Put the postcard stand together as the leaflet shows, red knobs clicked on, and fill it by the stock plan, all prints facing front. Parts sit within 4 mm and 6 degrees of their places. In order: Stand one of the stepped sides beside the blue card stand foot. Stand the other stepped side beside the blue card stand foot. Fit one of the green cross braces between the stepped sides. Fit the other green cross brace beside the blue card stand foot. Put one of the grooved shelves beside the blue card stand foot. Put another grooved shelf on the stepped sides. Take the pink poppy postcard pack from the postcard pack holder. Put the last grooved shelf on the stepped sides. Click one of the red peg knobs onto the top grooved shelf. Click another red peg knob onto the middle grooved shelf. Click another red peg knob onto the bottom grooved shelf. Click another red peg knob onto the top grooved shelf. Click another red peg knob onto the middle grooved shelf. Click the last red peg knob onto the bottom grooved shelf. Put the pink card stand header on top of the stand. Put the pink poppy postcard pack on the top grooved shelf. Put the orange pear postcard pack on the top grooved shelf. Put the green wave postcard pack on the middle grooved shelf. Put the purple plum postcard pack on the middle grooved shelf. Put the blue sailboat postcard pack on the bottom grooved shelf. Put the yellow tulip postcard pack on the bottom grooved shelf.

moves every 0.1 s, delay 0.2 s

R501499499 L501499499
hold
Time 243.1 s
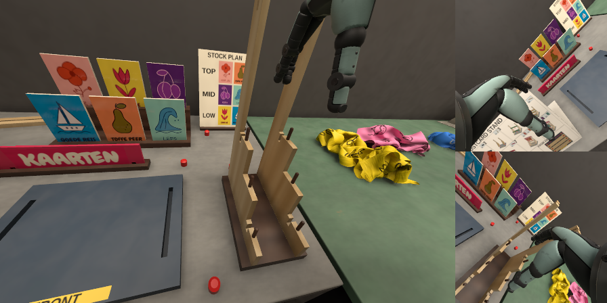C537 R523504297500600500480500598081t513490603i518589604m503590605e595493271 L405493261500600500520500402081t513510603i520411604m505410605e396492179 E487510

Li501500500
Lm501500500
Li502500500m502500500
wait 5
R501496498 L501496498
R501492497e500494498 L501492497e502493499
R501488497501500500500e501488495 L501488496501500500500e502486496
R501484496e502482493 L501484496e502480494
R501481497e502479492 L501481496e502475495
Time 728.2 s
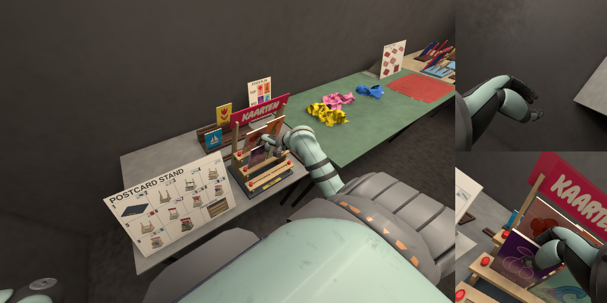C550 R537623360474597502456486589003t513530605i520545606m506547605e592610279 L358571271488587549521550416020t512477605i520444606m505444606e405603242 E470550

Rt500499500i500501500m500501500
Rt501499500
hold
Rt501499500i500501500m500501500
hold
Rt500499500i500501500
Rm500501500
Rt499499500i500501500
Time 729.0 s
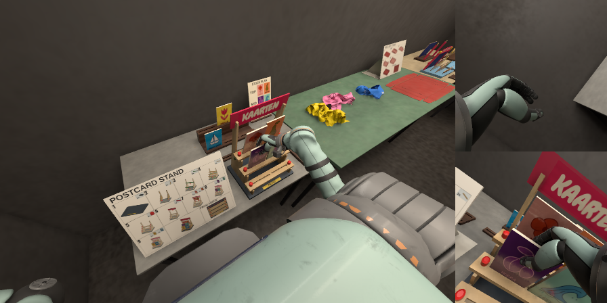C550 R537623360474597502456487589007t514528605i520547606m506549605e592610279 L358571271488587549521550416020t512477605i520444606m505444606e405603242 E470550

hold
Ri500501500m500501500
Rt500499500
Ri500501500
Rt499497500i499502500m499502500
Rt499496500m499502500
Ri499502500m499502500
Rt499496500i499502500m499502500
Rt500496500i499502500m499502500
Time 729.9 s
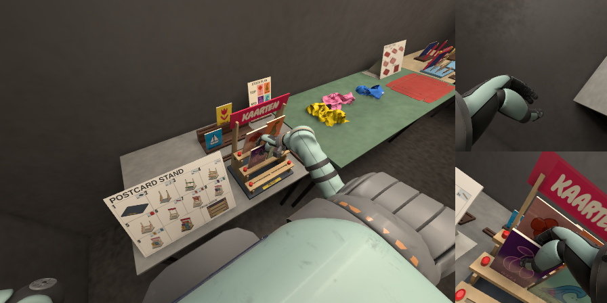C550 R537623360474597502456487589013t512525605i519550606m505551605e592610279 L358571271488587549521550416020t512477605i520444606m505444606e405603242 E470550

Rt500497500i499502500m499503500
Ri499502500m499503500
R500498499501500501500i499502500m500503500
R500498499503500502500i499502500m500503501
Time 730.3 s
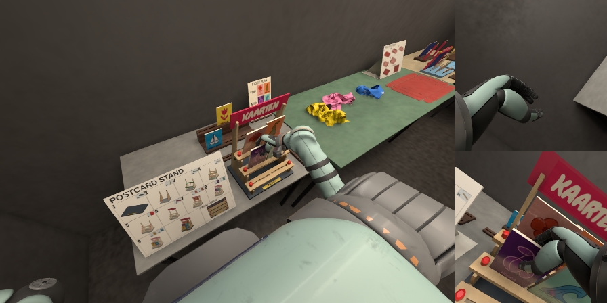C550 R537623360474597502456487589020t512521605i518552606m504554605e592610279 L358571271488587549521550416020t512477605i520444606m505444606e405603242 E470550

R501498499506500503500i500502500
R500497498508500505500i500502500m500502500
R500496498508500505500i500502500
R502493499506500503500i500502500
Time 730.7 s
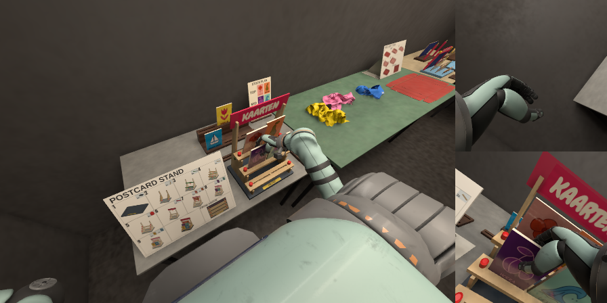C550 R537623360470595508457479588023t512521605i517555606m504557606e590612274 L358571271488587549521550416020t512477605i520444606m505444606e405603242 E470550

R502488500505500503500i500502500
R502481500t500501500i500502500
R503475501i500502500e508494510
R504473502e509493514
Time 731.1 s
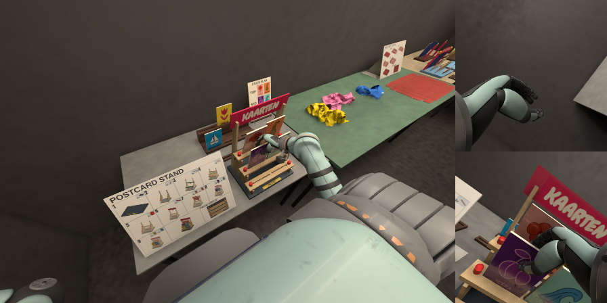C550 R537619360465592516458469585024t512520605i517557606m504558605e591612272 L358571271488587549521550416020t512477605i520444606m505444606e405603242 E470550

R503472501e511491515
R503469499501499498500e515487517
R501464496503497495500e518482520
R496460493505496491500e518477526
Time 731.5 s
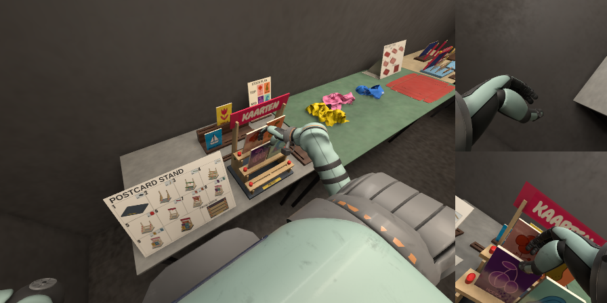C550 R539607361466593516458469585024t512521605i517558606m504558605e596607279 L358571271488587549521550416020t512477605i520444606m505444606e405603242 E470550

R489461494506496488500e515474534
R483481510505498488500e501483539
R480502525503500490500e486496536
R488508523501503495500e486501522
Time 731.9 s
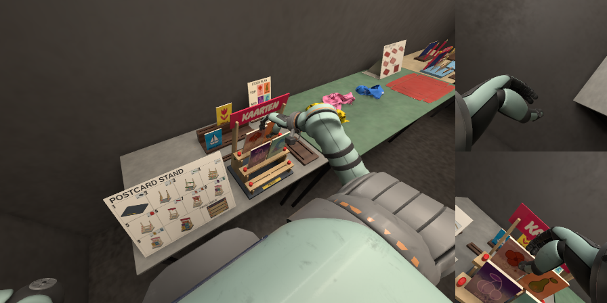C550 R536592360479595522449470580024t512521605i517559606m504558605e601598293 L358571271488586549521550416020t512477605i520444606m505444606e405603242 E470550

R498506512499505499500e493502507
R502502503
R502499499500501501500
hold
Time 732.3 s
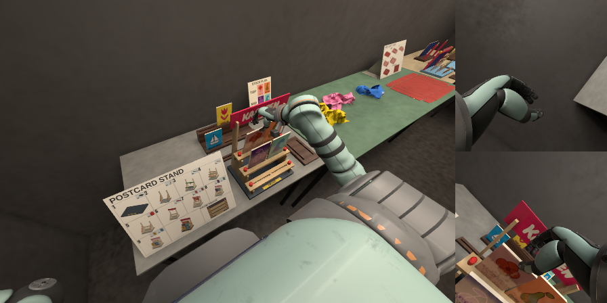C550 R533595368487597523450474583024t512521605i517559606m504558605e598598299 L358571271488587549521550416020t512477605i520444606m505444606e406603241 E470550

hold
hold
hold
hold
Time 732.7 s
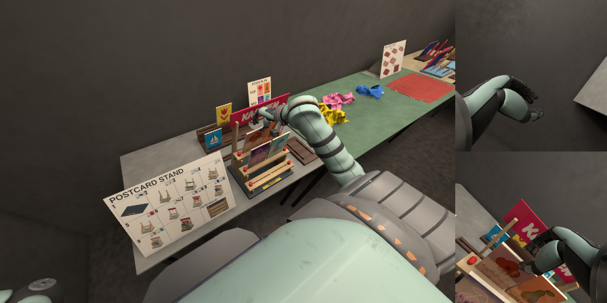C550 R533595368486596523451473583024t512521605i517559606m504558605e597599299 L358571271488587549521550416020t512477605i520444606m505444606e405603242 E470550

R500509500t501502499i502497499m502500500
R499519500t501506499i502495499m502498500
R498522500499500500500t500502500i502497499
R498522501t500501500m500499500
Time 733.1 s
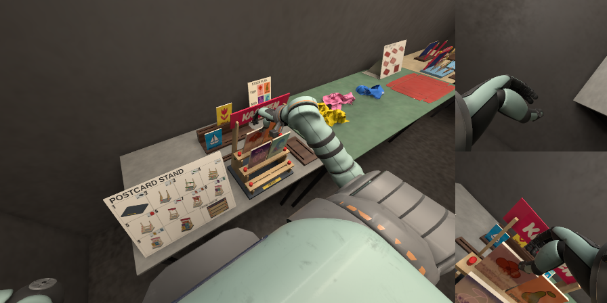C550 R532598369486596523451473583023t513522604i518557606m505558605e596601296 L358571271488587549521550416020t512477605i520444606m505444606e405603242 E470550

R498520502500501499500t500505499i500498499m500498499
R498517502t500501500i500501500m500499500
R499509501499500499500t500504499i500499500m500498500
R499501501498500499500t500505499i500498500m500497500
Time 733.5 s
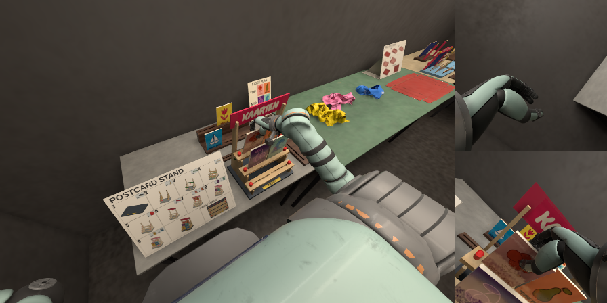C550 R531608370487597522451475584016t513526604i520554605m505556605e594605293 L358571271488587549521550416020t512477605i520444606m505444606e405603242 E470550

R499498502497500499500t500497501i500500501m500499501
R499498502497500498500
R500498502498500498500t500495501m500501500
R499498502498500499500
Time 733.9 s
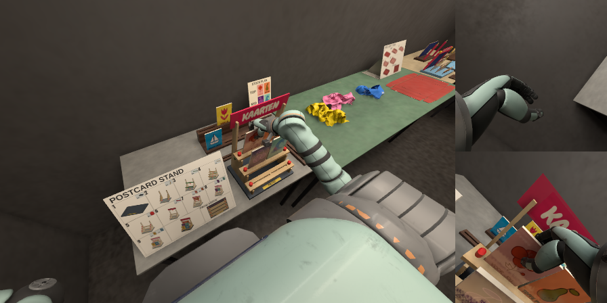C550 R531610371489598518451478584013t513528604i520554605m505554605e593604296 L358571271488587549521550416020t512477605i520444606m505444606e405603242 E470550

R499498501498500499500
R500498500
R500498500499500500500
hold
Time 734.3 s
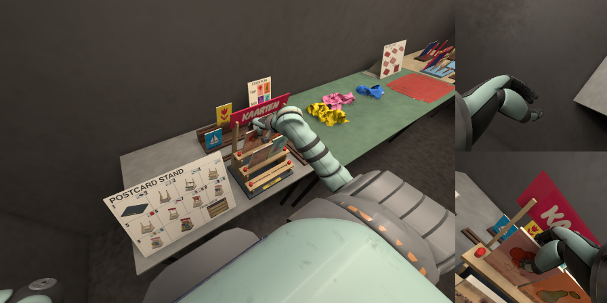C550 R531610372491598515451482585018t513524605i520555606m505555605e593603298 L358571271488587549521550416020t512477605i520444606m505444606e405603242 E470550

hold
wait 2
R501498498
hold
hold
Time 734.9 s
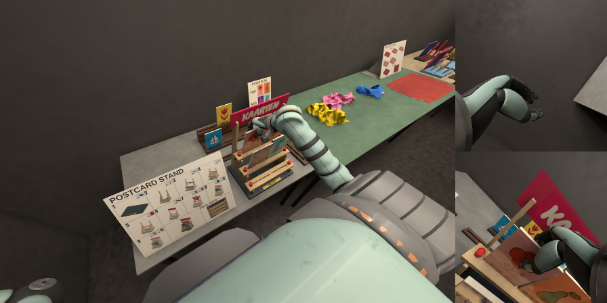C550 R531610372491599515451483585018t513524605i520555606m505555605e593602299 L358571271488587549521550416020t512477605i520444606m505444606e405603242 E470550

hold
Rt500505500i500494500m500496500
hold
Rt500505500i500493499m500495500
Rt500505500i500493499m500495500
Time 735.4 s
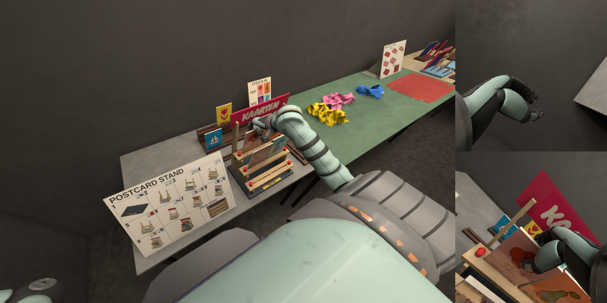C550 R531610372491599515451483585012t513527605i520551606m505552605e593602299 L358571271488587549521550416020t512477605i520444606m505444606e405603242 E470550

Rt500505500i500494500m500495500
Rt500505500i500495500m500495500
Rt500499500i500501500m500495500
Rt500503499i499496499m500499500
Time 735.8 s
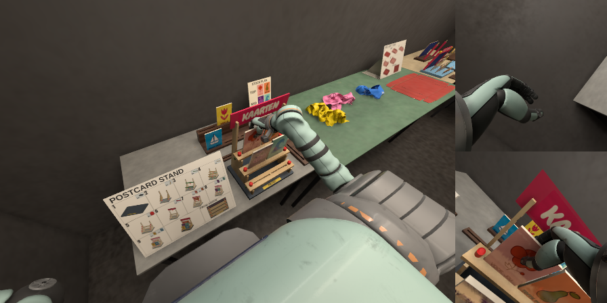C550 R531610372491599515451483585003t513530605i520546606m506547605e593602299 L358571271488587549521550416020t512477605i520444606m505444606e405603242 E470550

Rt500505498m500500499
hold
hold
hold
